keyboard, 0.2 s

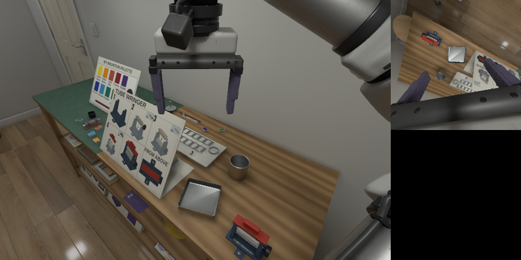R 1 169 298, 0 100 0, -100 0 0, 110. Base. Head 0 37. Camera 615, 0 60 80, 100 0 0

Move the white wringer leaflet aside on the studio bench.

> a7 f3 w17 x40
